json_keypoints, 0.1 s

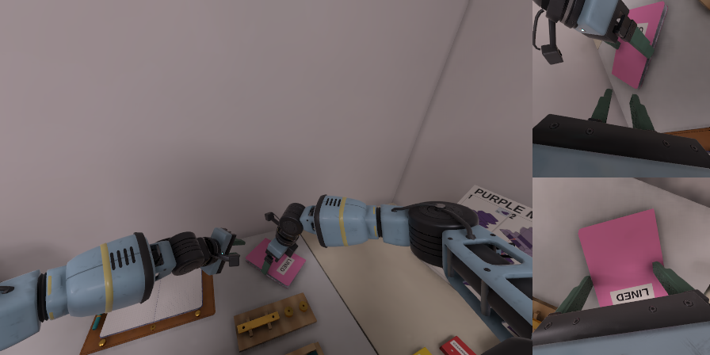R 591 -193 24, 20 18 -96, 58 -82 -4, 105. L 605 -74 100, 45 -62 -65, -38 52 -76, 32. Base. Camera 169 -27 595, 83 -27 -49, -31 -95 0
{"right": {"points": [567.3, -215.4, 139.5, 554.6, -142.1, 26.4, 627.0, -244.4, 21.5]}, "left": {"points": [551.1, 0.4, 177.5, 594.7, -60.3, 80.0, 614.4, -87.9, 120.1]}, "base": [0.0, 0.0, 0.000]}

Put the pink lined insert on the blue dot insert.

{"right": {"points": [581.0, -236.2, 137.0, 559.0, -150.5, 35.0, 628.9, -249.4, 11.6]}, "left": {"points": [552.7, -0.3, 176.6, 596.1, -61.0, 79.0, 615.8, -88.6, 119.0]}, "base": [0.0, -0.1, 0.000]}
